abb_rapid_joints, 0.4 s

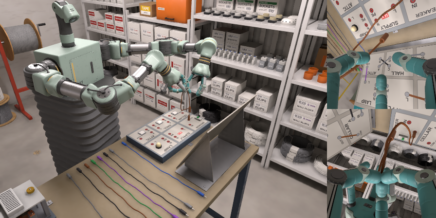R joints 83 1 -66 85 -144 91 88, 576 178 307, 38 52 -77, -81 59 0, 0, tips 0 -9 134, 7 4 133, -6 4 134. L joints 91 35 -75 55 -113 120 63, 613 243 274, -7 -44 -90, 14 89 -44, 40, tips 0 27 146, 24 -14 146, -24 -14 147. Torso joints 449. Base. Camera 1012 -833 841, -41 76 -50, 88 47 -1
T_ROB_R: MoveAbsJ [82.8,1.0,-66.4,84.5,-144.5,90.6,88.0], vmax, fine, tool0;
T_ROB_R: g_MoveTo 0.0;
T_ROB_R: Set_thumb [0.0,-8.7,133.8];
T_ROB_R: Set_index [6.6,3.8,133.5];
T_ROB_R: Set_middle [-6.2,4.1,134.1];
T_ROB_L: MoveAbsJ [90.6,35.1,-75.3,54.7,-113.2,119.5,63.4], vmax, fine, tool0;
T_ROB_L: g_MoveTo 39.6;
T_ROB_L: Set_thumb [0.0,27.3,146.2];
T_ROB_L: Set_index [24.5,-14.4,146.2];
T_ROB_L: Set_middle [-23.9,-14.0,146.8];
Set_torso [448.9];
Set_base [0.0,0.0,0.0];

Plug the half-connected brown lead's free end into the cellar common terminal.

T_ROB_R: Set_thumb [0.0,-2.1,129.4];
T_ROB_R: Set_index [-2.2,-1.7,126.8];
T_ROB_R: Set_middle [3.6,-2.2,126.9];
T_ROB_L: g_MoveTo 39.2;
T_ROB_L: Set_thumb [0.0,27.0,146.2];
T_ROB_L: Set_index [24.8,-14.6,146.2];
T_ROB_L: Set_middle [-23.5,-14.2,146.6];
Set_base [-0.2,0.0,0.0];
